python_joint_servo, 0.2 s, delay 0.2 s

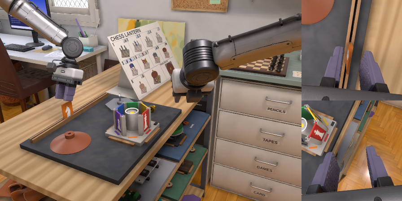R joints 55 36 -124 122 -15 -58 88, 302 -69 208, 50 46 -74, 68 -73 0, 44. L joints 26 63 -83 99 70 -63 47, 214 377 115, -42 -7 -90, -17 99 0, 28. Torso joints 672. Base. Camera -287 -407 513, 71 56 -43, 61 -79 -2
right.servo_j([0.959, 0.620, -2.163, 2.129, -0.257, -1.004, 1.535])
right.gripper.move(0.044)
left.servo_j([0.448, 1.104, -1.443, 1.734, 1.230, -1.104, 0.827])
left.gripper.move(0.028)
torso.move(0.672)
base.move(0.000, 0.000, 0.000)

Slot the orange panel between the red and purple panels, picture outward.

right.servo_j([0.958, 0.620, -2.163, 2.127, -0.258, -1.002, 1.536])
left.servo_j([0.446, 1.068, -1.460, 1.674, 1.231, -1.082, 0.809])
left.gripper.move(0.016)
